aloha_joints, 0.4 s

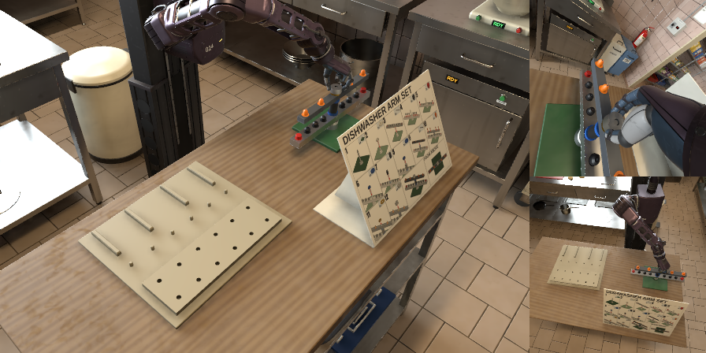R joints 126 13 -135 98 96 -24 46, 534 42 158, 0 0 -100, 78 62 0, 26, tips 12 20 104, 20 58 105, 6 60 106, -8 34 48, -18 34 43. Torso joints 674. Base. Camera 957 -1120 913, -36 64 -68, 86 51 1
[2.198, 0.218, -2.363, 1.708, 1.674, -0.417, 0.795, 0.33, 0.012, 0.020, 0.104, 0.020, 0.058, 0.105, 0.006, 0.060, 0.106, -0.008, 0.034, 0.048, -0.018, 0.034, 0.043, 0.674, 0.000, 0.000, 0.000]

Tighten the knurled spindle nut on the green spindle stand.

[2.146, 0.119, -2.210, 1.713, 1.387, -0.971, 1.706, 0.14, 0.015, 0.039, 0.098, 0.019, 0.048, 0.102, 0.005, 0.049, 0.102, -0.009, 0.035, 0.047, -0.018, 0.035, 0.042, 0.675, 0.000, 0.000, 0.000]
